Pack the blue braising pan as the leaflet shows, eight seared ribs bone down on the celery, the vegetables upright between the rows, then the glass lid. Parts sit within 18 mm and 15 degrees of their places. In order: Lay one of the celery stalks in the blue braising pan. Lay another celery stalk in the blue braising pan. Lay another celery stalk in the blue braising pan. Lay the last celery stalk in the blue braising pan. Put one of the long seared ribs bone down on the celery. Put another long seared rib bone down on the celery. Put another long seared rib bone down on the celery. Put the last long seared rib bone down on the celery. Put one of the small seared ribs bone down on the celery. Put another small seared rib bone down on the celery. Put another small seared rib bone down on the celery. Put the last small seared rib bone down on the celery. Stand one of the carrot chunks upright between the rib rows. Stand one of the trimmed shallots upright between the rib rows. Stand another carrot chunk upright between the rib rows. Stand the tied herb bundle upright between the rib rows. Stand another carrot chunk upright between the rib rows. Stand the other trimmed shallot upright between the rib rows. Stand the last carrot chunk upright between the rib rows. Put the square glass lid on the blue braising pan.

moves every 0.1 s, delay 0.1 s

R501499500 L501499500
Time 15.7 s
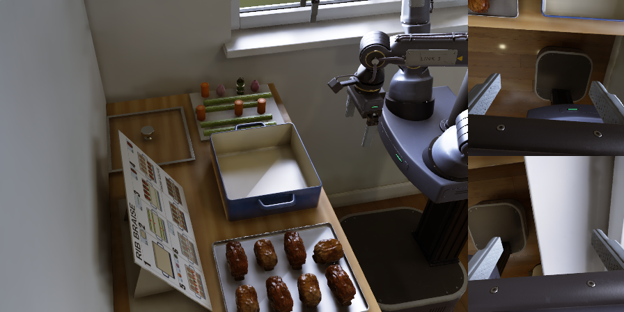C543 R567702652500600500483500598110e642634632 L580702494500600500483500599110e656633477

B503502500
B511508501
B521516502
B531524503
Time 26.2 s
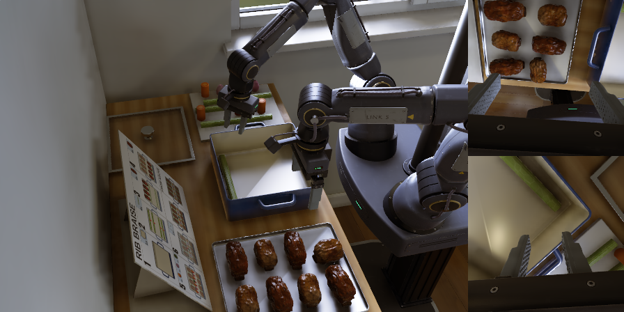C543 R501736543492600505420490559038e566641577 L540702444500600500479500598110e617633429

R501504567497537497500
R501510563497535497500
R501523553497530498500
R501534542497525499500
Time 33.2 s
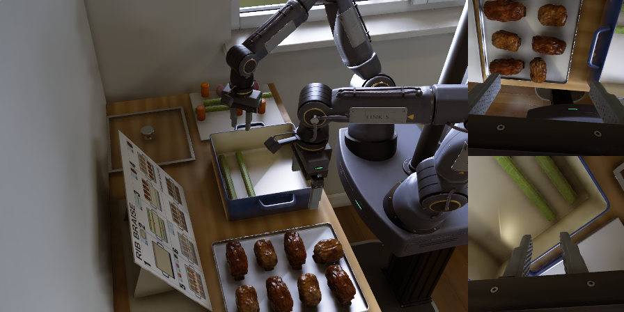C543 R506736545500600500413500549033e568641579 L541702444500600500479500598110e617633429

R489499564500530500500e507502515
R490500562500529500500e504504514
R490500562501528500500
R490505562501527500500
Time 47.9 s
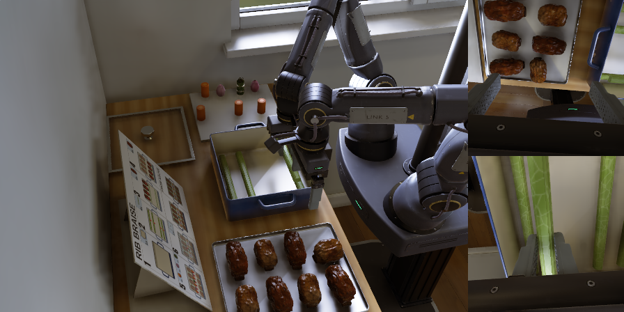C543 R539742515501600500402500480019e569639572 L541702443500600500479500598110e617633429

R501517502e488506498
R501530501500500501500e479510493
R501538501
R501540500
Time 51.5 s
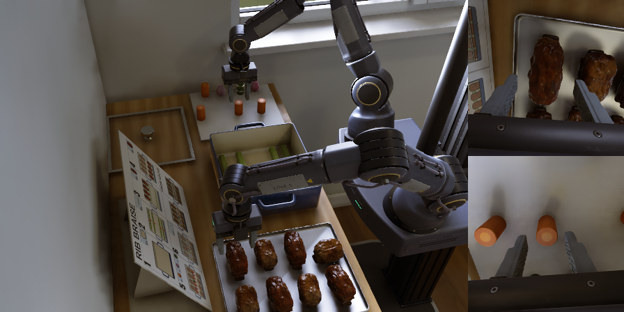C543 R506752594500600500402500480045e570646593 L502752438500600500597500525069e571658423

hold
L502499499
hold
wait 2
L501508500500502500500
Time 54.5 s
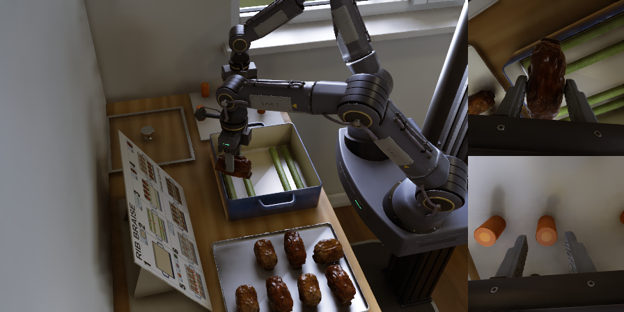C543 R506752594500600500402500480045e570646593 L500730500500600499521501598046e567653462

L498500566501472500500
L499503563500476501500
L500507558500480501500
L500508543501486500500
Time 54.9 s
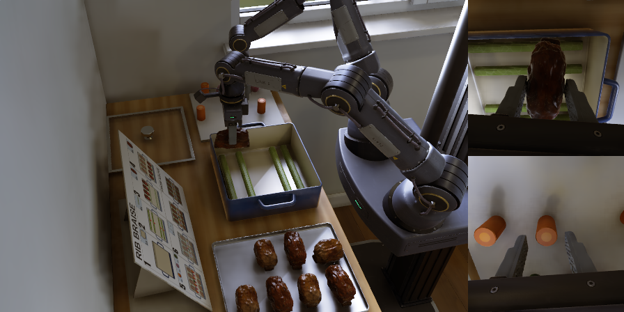C543 R506752594500600500402500480045e570646593 L500732527500600499484501599046e564662483

L500507527501492500500
L500503511
L501500503
hold
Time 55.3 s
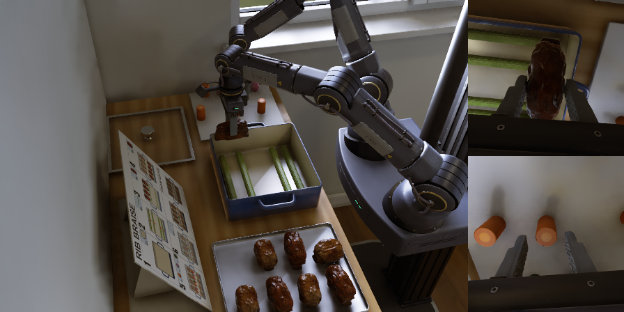C543 R506752593500600500402500480045e570646593 L499734534500600500477500597046e563667488

hold
L502499499500499500500
hold
L501502499
L501509499
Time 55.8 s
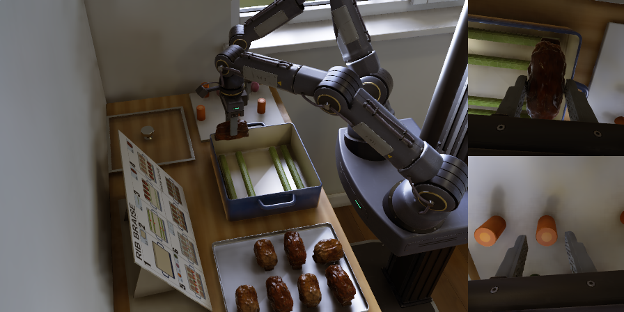C543 R506752594500600500402500480045e570646593 L499735534500600500477500597046e563668488

L501520499
L501530499
L501535499
L501535499
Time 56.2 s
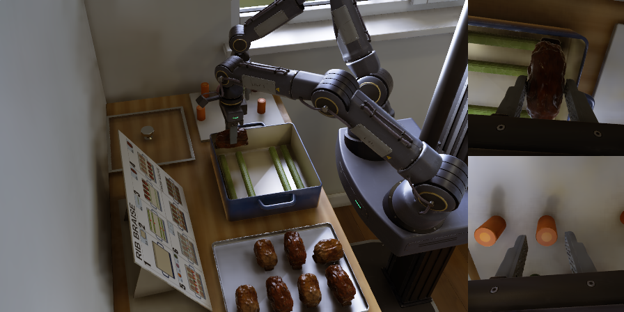C543 R506752594500600500402500480045e570646593 L499747534500600500477500597046e561671489

L501528499
L501520499
L501512499500500501510
L501504499500500500505
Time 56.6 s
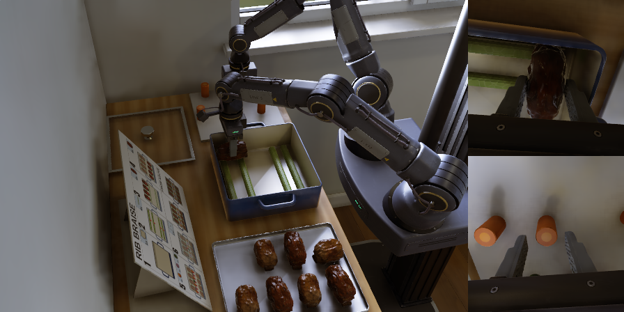C543 R506752594500600500402500480045e570646593 L499757534500600500476500597046e559674490

hold
L502499499
hold
hold
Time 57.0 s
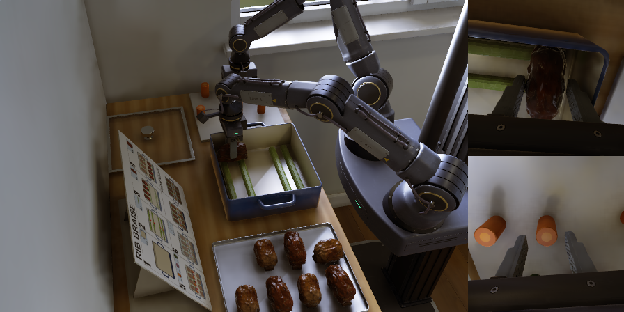C543 R506752594500600500402500480045e570646593 L499757534500600500477500597051e559674490

L501494499500501501500
L501485499500502501500
L502469498500505500500
L503453496500511500500
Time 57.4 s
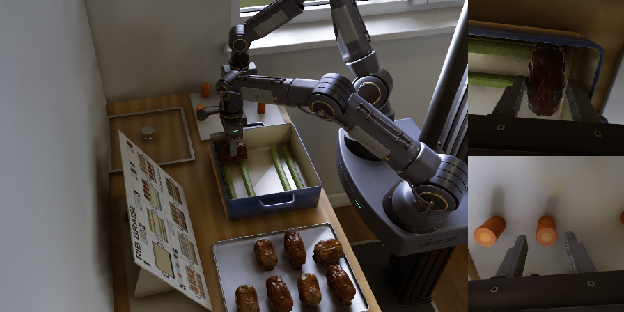C543 R506752594500600500402500480045e570646593 L499751534500600500480500598051e560671489

L509453484500518500500e508475479
L518467464500524500500
L525483446500528500518
L530492439500530499500
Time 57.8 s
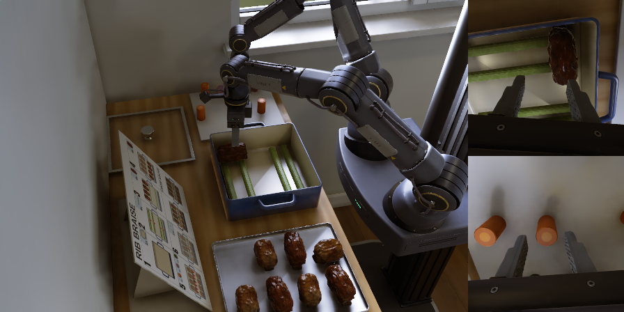C543 R506752593500600500402500480045e570646593 L505736521499600500513500599051e566656474

L531498439500530499500
L531500438500531499500
L531500438500531500500
L531499438499532500500
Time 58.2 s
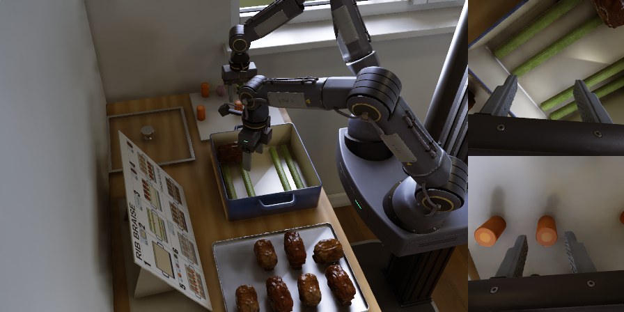C543 R506752594500600500402500480045e570646593 L519736491499600501561500579069e576645451

L531499438499532500500
L530499439500531499500
L530502439500529499500
L530506439500528500500
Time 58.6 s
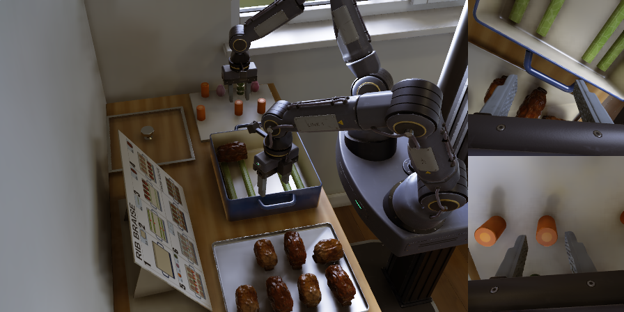C543 R506752593500600500402500480045e569647593 L532737465500600501589500545069e590640433

L527517445499526500500
L522531456499522500500
L516535469500515499500
L511529479500510499500
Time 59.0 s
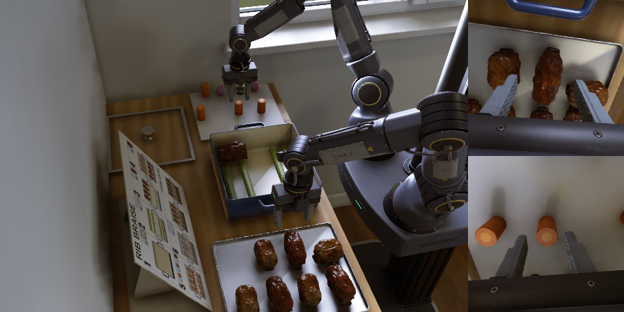C543 R506752593500600500402500480045e569647593 L539747449500600501598500520069e596640424

L506516489499505500500
L503507496
hold
hold
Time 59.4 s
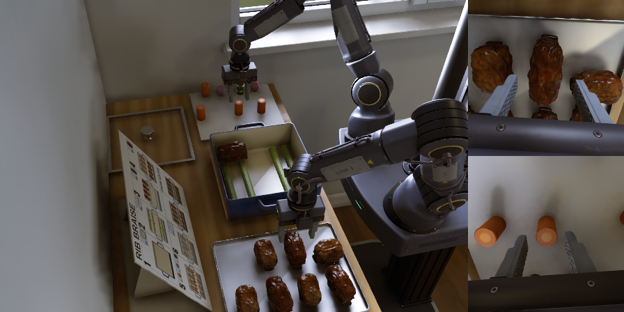C543 R506752593500600500402500480045e569647593 L541752446500600500599500515069e595642423

hold
L501508500500501500500
L501517500
L501521500500501500500
L500519500500501500471
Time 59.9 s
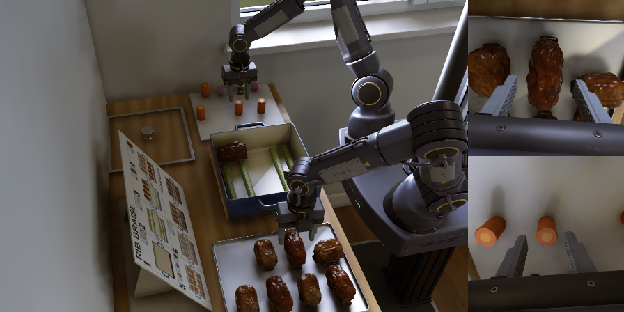C543 R506752593500600500402500480045e569647593 L541757446500600500599500514069e591644423

L501511500
hold
hold
hold
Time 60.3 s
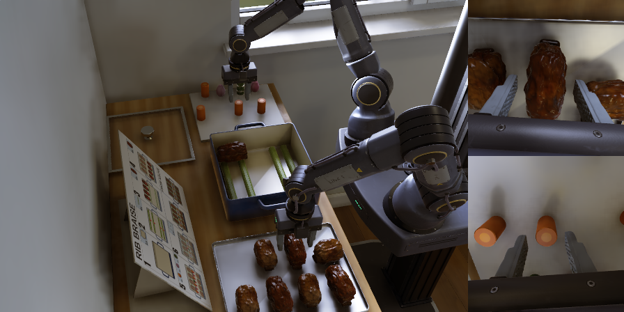C543 R506752593500600500402500480045e569647593 L541761446500600500599500514062e589645423

hold
hold
hold
L501498499
L501489499500500501493
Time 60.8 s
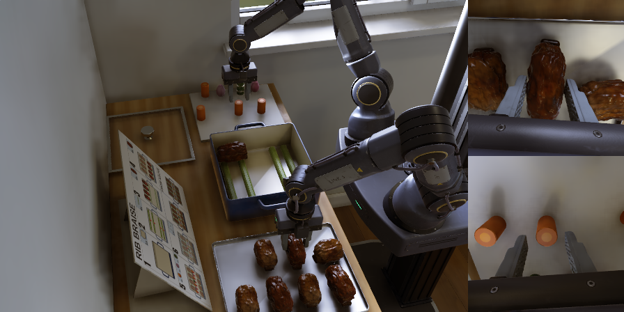C543 R506752593500600500402500480045e569647593 L541761446501600500599499514046e589645423

L500477500500499501504
L500459500500497500500
L500445501500493500500
L496439509500483500500
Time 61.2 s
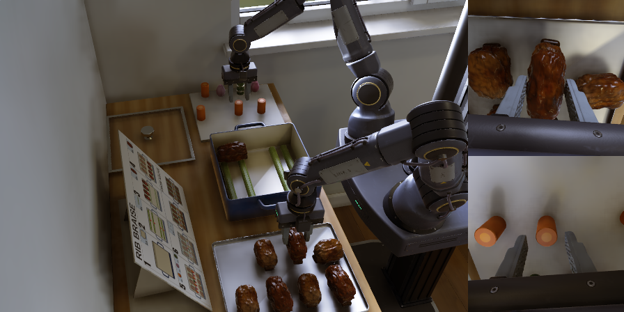C543 R506752593500600500402500480045e570646593 L540745446500600500598500519046e599640424

L490444520500473500500
L481465537500466500500
L473486552500463500500
L468497560501461500500
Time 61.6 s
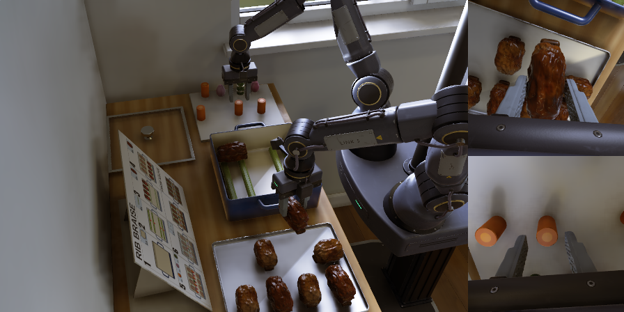C543 R506752593500600500402500480045e569647593 L535730458500600500584500555046e597638431

L468499561501460501500
L468499561500458501500
L469499559500460501500
L468499561500461501500
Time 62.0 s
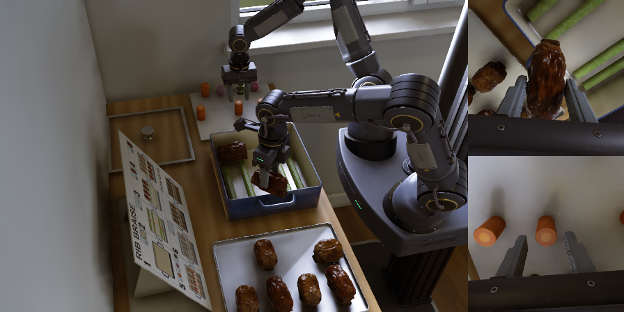C543 R506752593500600500402500480045e570646593 L520730484500600500538500592046e580642448

L469500559500465501500
L471503556501469501500
L473506552501474501500
L480508538501483501500
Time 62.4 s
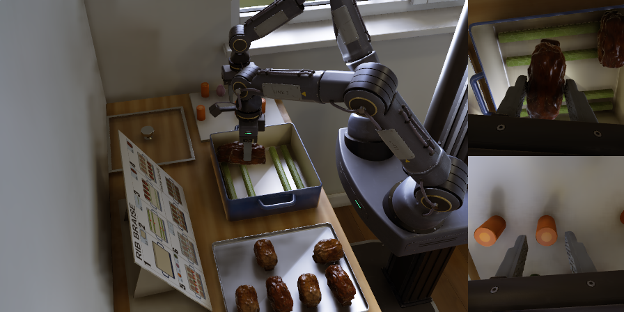C543 R506752594500600500402500480045e570646593 L507731509500600499490501599046e569652469

L488507524501491500500
L495503510500496500500
L499500502
hold
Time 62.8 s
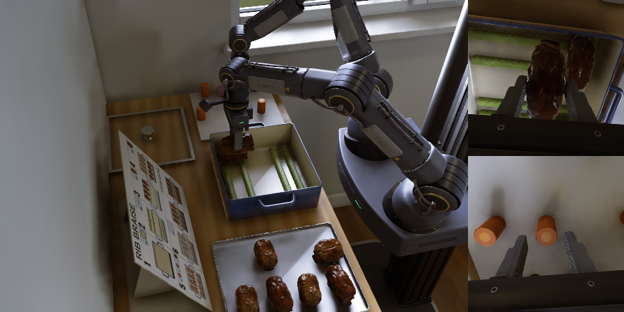C543 R506752593500600500402500480045e570646593 L502734519500600499477501597046e565658476

hold
hold
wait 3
L502498498
hold
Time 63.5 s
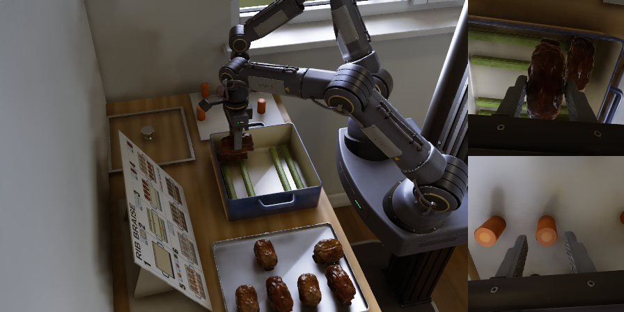C543 R506752594500600500402500480045e570646593 L502734519500600499477501597046e565657475

L501498499
hold
L501503499
L501510499
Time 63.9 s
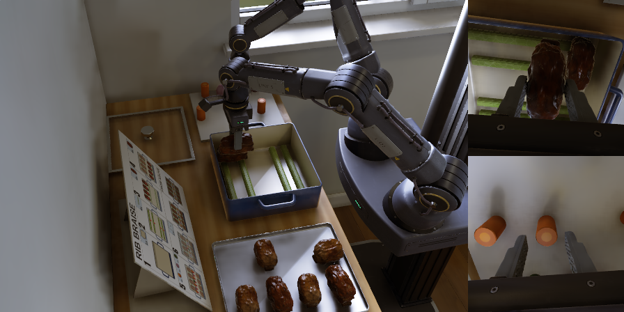C543 R506752594500600500402500480045e570646593 L502735519500600500477501597046e565658475

L500520499
L500530499501500501500
L501535499
L502536499
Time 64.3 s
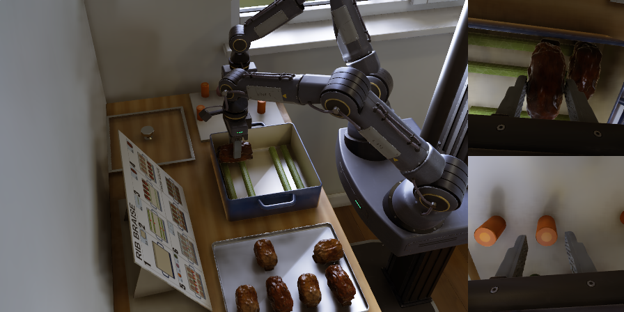C543 R506752594500600500402500480045e570646593 L502747518500600500477500597046e563661476

L501528499500500500500
L501521499
L501511499500500500510
L502504499500500500505
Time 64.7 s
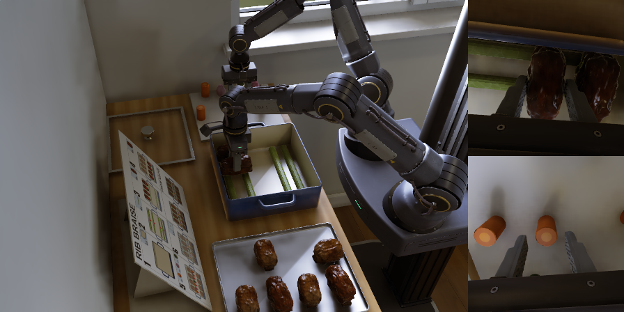C543 R506752594500600500402500480045e570646593 L502757519500600500477500597046e560665477

hold
hold
L501495499
L501486499500501500500
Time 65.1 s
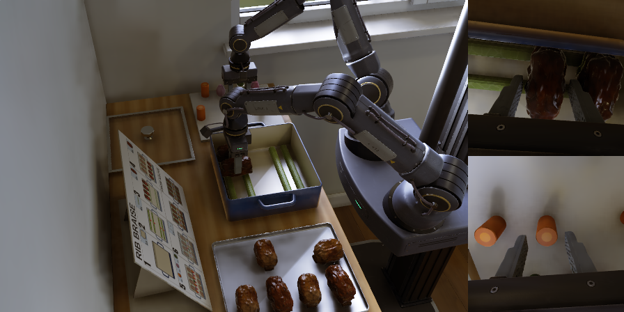C543 R506752594500600500402500480045e570646593 L502756518500600500477500597051e560664477

L501472499500504500500
L502457498500507500500
L509455488500512500500
L521464471500517500500
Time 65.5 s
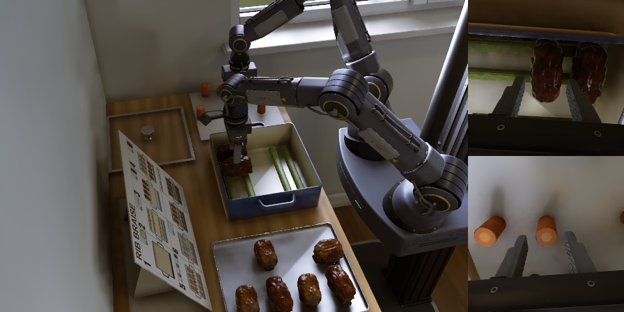C543 R506752594500600500402500480045e570646593 L503741517500600500487500599051e564658473

L530479455500519500518
L534490448500520500500e525472452
L537497445500521500500
L537500446500521500500
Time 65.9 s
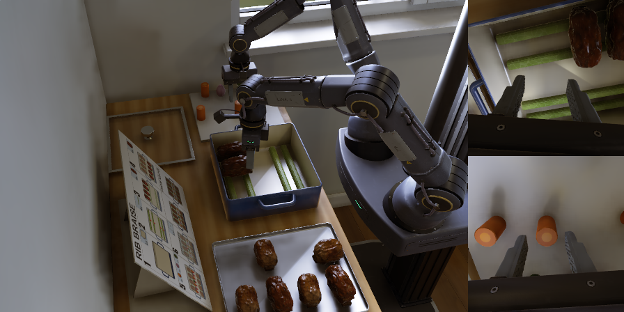C543 R506752593500600500402500480045e569646593 L518736493499600501521500598054e576645454

L536500446500522499500
L537499445500523499500
L536499446499523500500
L537499445499523500500
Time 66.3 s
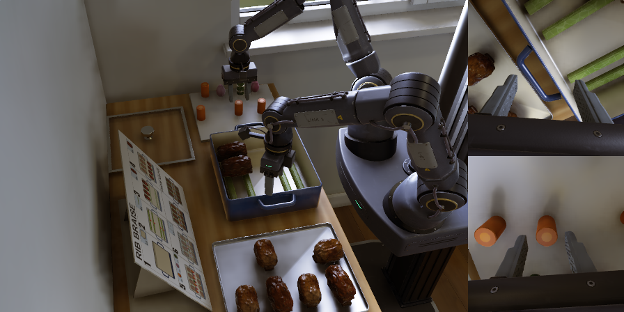C543 R506752594500600500402500480045e569647593 L531736473499600500549500587069e590638437

L537500445500523499500
L537500444500523499500
L536499445500522500500
L537499445499521500500
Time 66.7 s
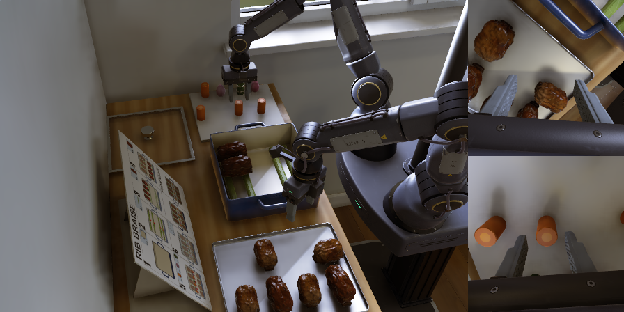C543 R506752593500600500402500480045e569647593 L549736446499600501577500563069e610635427

L536503446499520499500
L535509447499519499500
L531519453500517500500
L525531462500515500500
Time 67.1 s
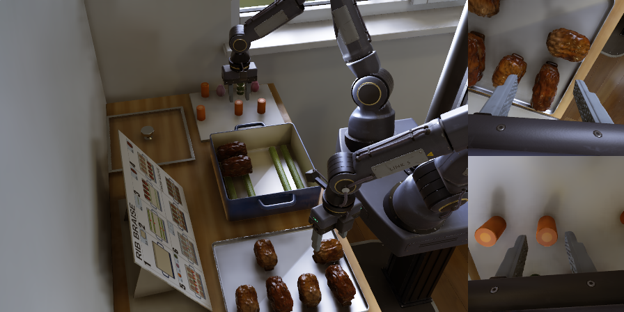C543 R506752593500600500402500480045e569647593 L561740427500600501590500543069e623634425

L517533474499511500500
L511526484499506500500
L507515492499503500500
L504506496
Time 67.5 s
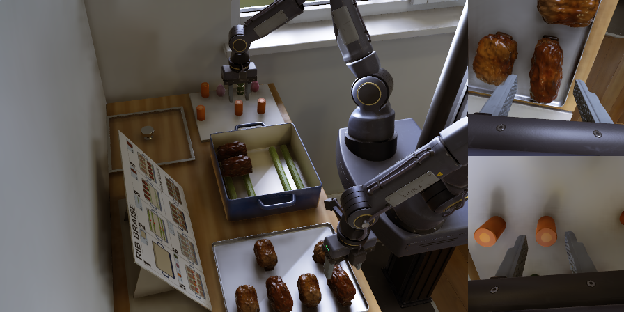C543 R506752593500600500402500480045e569647593 L566751419500600500595500533069e619635422

hold
L501500500500500500500
hold
hold
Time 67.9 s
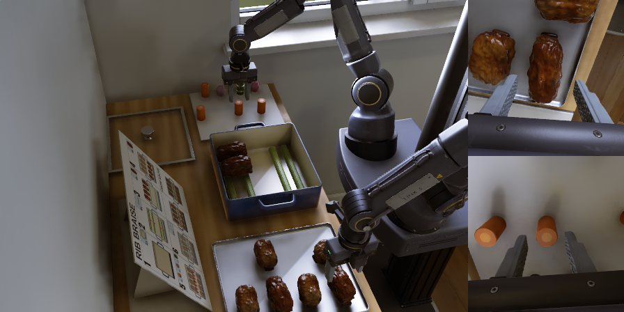C543 R506752593500600500402500480045e569647593 L566752419500600500595500532069e619636422

hold
hold
L500499501
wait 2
L501500500
hold
L501501500
L500509501500501500500
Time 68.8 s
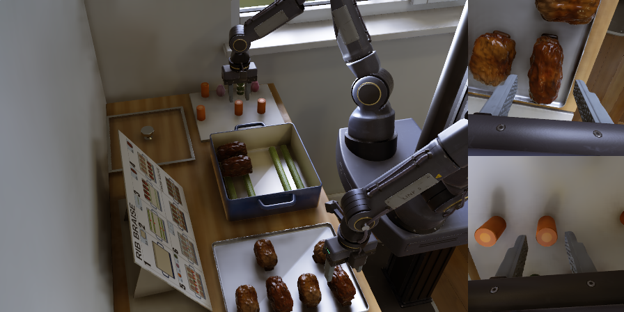C543 R506752593500600500402500480045e569647593 L566752420500600500595500532069e619636422

L500517501500502500500
L500520501
L501519500500501500471
L501512500
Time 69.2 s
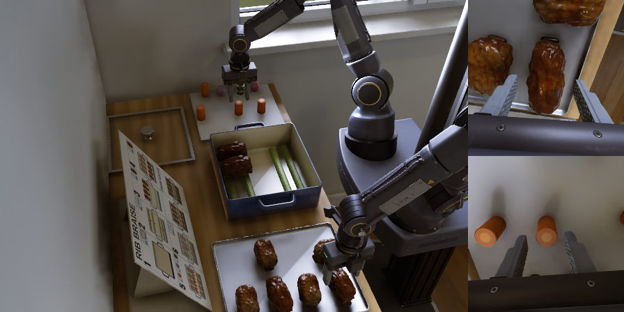C543 R506752593500600500402500480045e569647593 L566759420500600500595499530069e612638419

hold
L501499500
hold
hold
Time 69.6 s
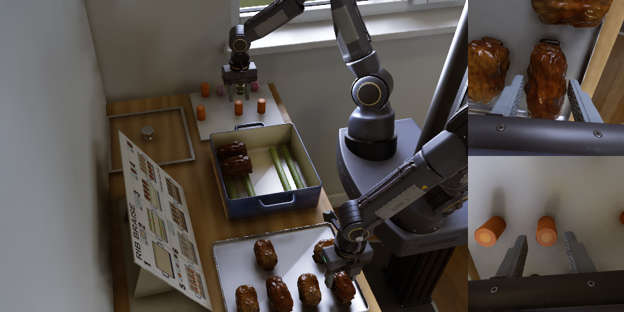C543 R506752593500600500402500480045e569647593 L566761420501600500595499530048e611638419

L501498500
L501490500
L501479500500499501493
L500464500500498501504
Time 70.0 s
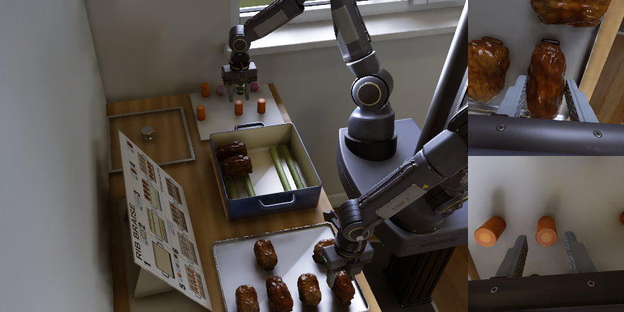C543 R506752593500600500402500480045e569647593 L566758420500600500595499530046e615637420

L500450501500496500500
L497441505500491500500
L491443513500484500500
L479462529500478500500
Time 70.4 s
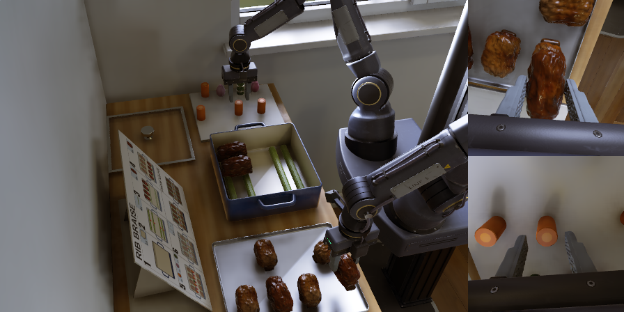C543 R506752593500600500402500480045e569647593 L565737421500600500592500540046e630633427

L468483543500475500500
L463495550501474499500
L463498552501473500500
L463499553500472501500
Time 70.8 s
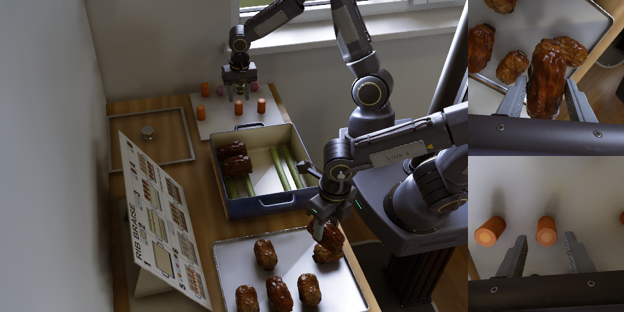C543 R506752593500600500402500480045e569647593 L551730440501600500571499571046e616634426

L463499552500472501500
L462499553501472501500
L462499553501472501500
L462499554500472500500
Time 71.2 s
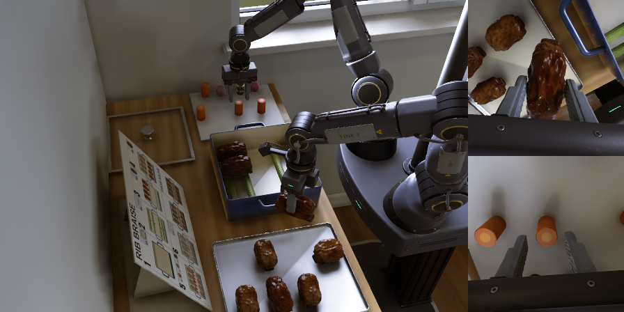C543 R506752593500600500402500480045e569646593 L535730462500600500536500593046e595638433

L463499552500473500500
L463499551500475501500
L463500551501477501500
L465504547501481501500
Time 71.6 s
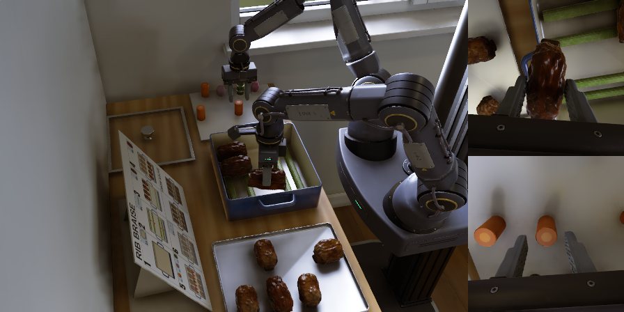C543 R506752594500600500402500480045e570646593 L518730485501600500498500600046e578644449

L470507542500485501500
L478508531500489501500
L486506519500494501500
L493503508
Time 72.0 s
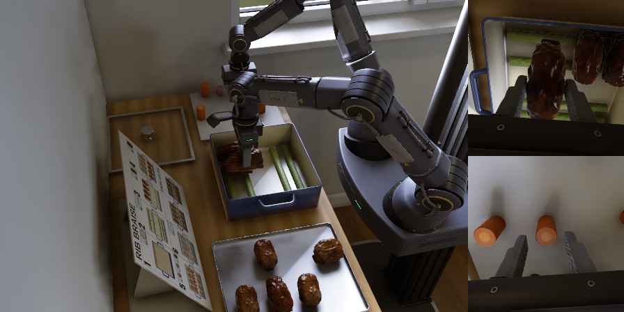C543 R506752594500600500402500480045e570646593 L507734502500600500478500598046e568651461

hold
hold
L501498498501500500500
hold
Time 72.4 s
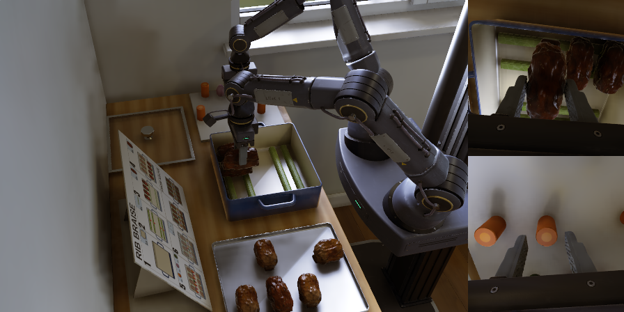C543 R506752594500600500402500480045e570646593 L505734503500600500477500597046e568652461

L501500499
L501506499
L501515499
L501526498
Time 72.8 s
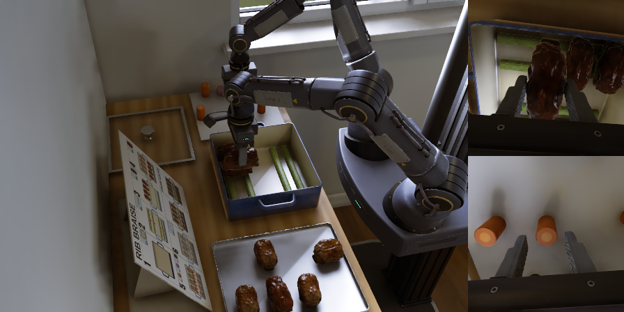C543 R506752594500600500402500480045e570646593 L505738503500600500477500597046e567653462

L501533499
L501535499
L501532499
L501524499
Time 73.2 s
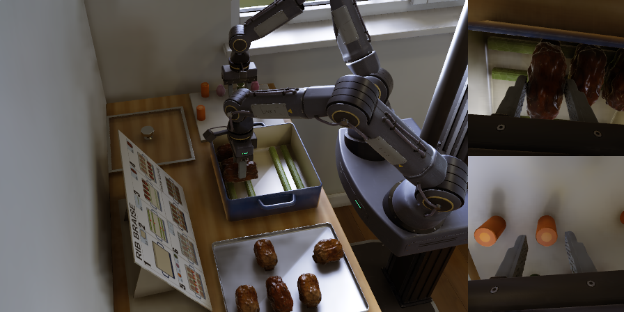C543 R506752594500600500402500480045e570646593 L505751503500600500477500597046e563658463

L502517499500500500510
L502507499500500500505
L501501499
hold
